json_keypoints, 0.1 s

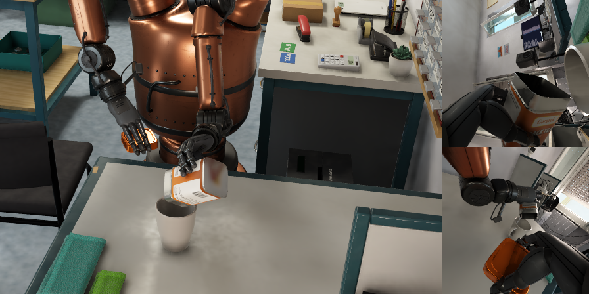R 527 -47 158, -16 29 -94, 87 49 0, 77, tips 12 -7 104, 18 83 106, 3 82 105, -10 82 102. L 719 119 200, 86 39 -33, -51 62 -59, 70, tips 12 5 104, 17 -81 107, 3 -76 105, -11 -76 102. Camera 1882 276 985, -85 -8 -52, -13 99 5
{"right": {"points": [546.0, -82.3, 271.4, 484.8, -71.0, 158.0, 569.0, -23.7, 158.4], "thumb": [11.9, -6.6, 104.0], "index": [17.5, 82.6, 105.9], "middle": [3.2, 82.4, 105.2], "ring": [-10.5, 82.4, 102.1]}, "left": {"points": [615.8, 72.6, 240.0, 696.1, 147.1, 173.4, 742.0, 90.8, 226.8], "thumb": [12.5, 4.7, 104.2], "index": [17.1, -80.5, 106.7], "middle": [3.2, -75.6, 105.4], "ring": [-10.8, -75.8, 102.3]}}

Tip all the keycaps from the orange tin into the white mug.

{"right": {"points": [545.7, -82.4, 271.6, 491.0, -67.5, 158.2, 562.4, -27.5, 158.5], "thumb": [13.9, 46.4, 98.0], "index": [16.7, 50.7, 105.9], "middle": [4.2, 62.4, 104.2], "ring": [-9.7, 71.6, 102.8]}, "left": {"points": [609.1, 53.1, 229.4, 695.7, 131.0, 182.1, 732.1, 78.2, 221.7], "thumb": [16.4, -51.3, 94.3], "index": [16.5, -54.6, 107.7], "middle": [3.5, -59.7, 103.3], "ring": [-10.6, -73.7, 102.3]}}
